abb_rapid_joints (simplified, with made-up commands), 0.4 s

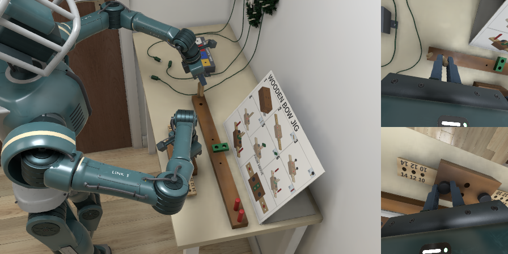R joints 77 22 -95 94 -103 81 -137, 439 -50 60, 1 0 -100, -52 85 -1, 25. L joints 76 46 -78 94 -115 79 47, 568 239 152, 35 1 -94, 0 -100 -1, 11. Torso joints 502. Base. Camera 245 -873 1185, 16 65 -75, 98 -21 3
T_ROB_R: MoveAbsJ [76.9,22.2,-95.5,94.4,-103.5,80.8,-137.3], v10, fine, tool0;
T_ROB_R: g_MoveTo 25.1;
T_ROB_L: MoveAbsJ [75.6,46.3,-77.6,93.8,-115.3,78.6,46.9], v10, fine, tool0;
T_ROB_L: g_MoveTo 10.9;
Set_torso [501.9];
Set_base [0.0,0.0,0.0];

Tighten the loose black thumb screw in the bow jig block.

T_ROB_R: MoveAbsJ [73.1,22.5,-90.8,94.8,-106.8,84.1,-87.8], v50, fine, tool0;
T_ROB_R: g_MoveTo 0.1;
T_ROB_L: MoveAbsJ [75.5,46.4,-77.6,93.8,-115.3,78.6,46.9], v10, fine, tool0;
T_ROB_L: g_MoveTo 0.3;
Set_base [-0.1,0.0,0.0];
